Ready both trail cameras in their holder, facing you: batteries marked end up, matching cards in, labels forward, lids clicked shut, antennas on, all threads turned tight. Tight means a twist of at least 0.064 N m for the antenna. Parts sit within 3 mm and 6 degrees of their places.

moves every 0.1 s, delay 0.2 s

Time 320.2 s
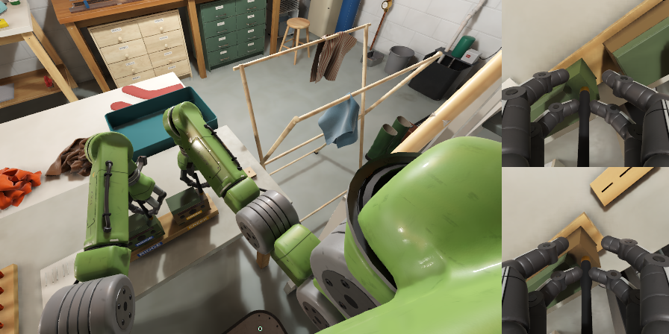C552 R462655357500600500600500493034t519475647i518525647m482511641r482489642e511606298 L426655333500600501600500493035t518525647i518474647m482487643r482511642e444602258

R499498496t500511497i500484495m500494500r500507499
R499499498500496500500t500517493i500475489m500479491r500521490
R497499498500479500500t500517494i500476490m500477490r500523489
R494498498500460500500t500494503i500509504m500509502r500491502
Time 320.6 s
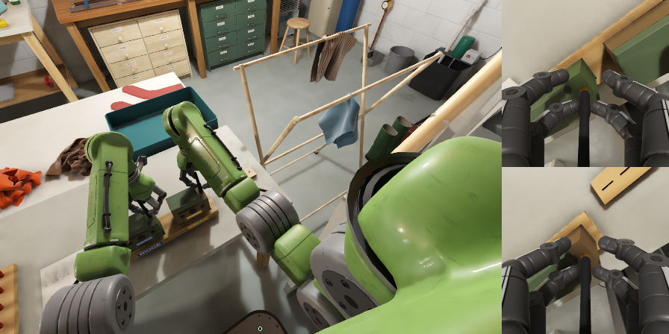C552 R462655356500600500600500493024t519479646i518520646m482514645r482486645e511606297 L426655333500600501600500493035t518525647i518474647m482487643r482512643e444602258

R493497497500451500500m500511503r500489503
R493497496501454500500t500490504m500512503r500488503
R496499496501471500500m500506501r500494501
R499500498500490500500m500499500r500500499
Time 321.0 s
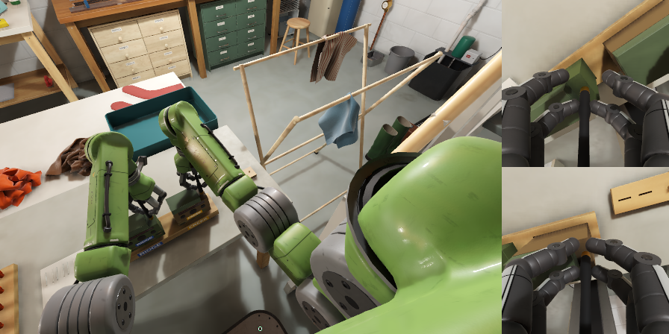C552 R460654355500600500591500542013t519484645i518513644m482517646r482483646e510603298 L426655333500600501600500493035t518525647i518474647m482487643r482512643e444602258

Rr500503499
hold
hold
hold
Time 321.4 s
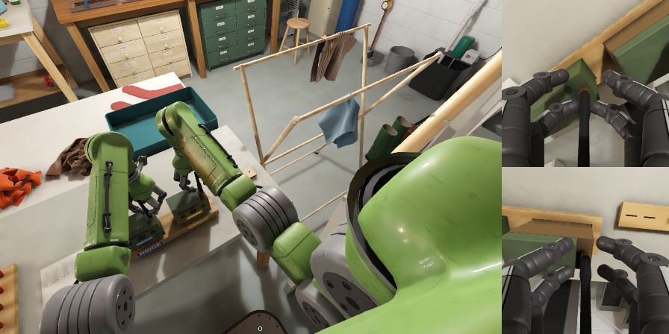C552 R459654355500600500577500564024t519480646i518520646m482521647r482478646e510601297 L426655333500600501600500493035t518525647i518474647m482487643r482512643e444602258

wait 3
Rm500484496r500515497
Rm500481492r500519492
Rm500481492r500519492
Rm500481491r500519491
